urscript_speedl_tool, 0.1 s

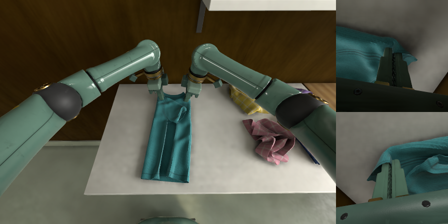R 83 436 417, -17 98 6, -11 4 -99, 3. L -30 437 430, 17 99 2, 10 -4 99, 3. Base. Head 0 52. Camera 1227, 0 79 61, 100 0 0

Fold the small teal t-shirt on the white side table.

speedl(in_tool([-0.014, 0.033, -0.062, 0.32, -0.14, -0.04]), a=5) # right
rq_move(255) # right
speedl(in_tool([-0.018, -0.036, -0.062, -0.25, -0.08, 0.03]), a=5) # left
rq_move(243) # left
set_base([0.000, 0.000, 0.00])
set_head([0.00, 0.00])
